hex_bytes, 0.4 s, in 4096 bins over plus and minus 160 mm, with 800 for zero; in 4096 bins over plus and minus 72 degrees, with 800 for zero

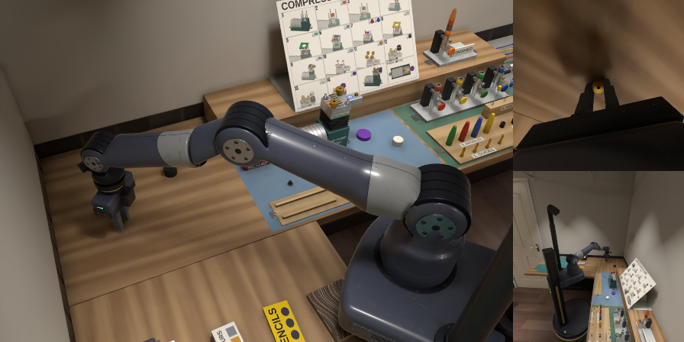R -320 942 776, 0 100 0, 29 0 96, 20. Base. Camera 964, 0 71 71, 100 -1 0

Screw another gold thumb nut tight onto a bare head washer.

79286366180A8027C7FFB800800800
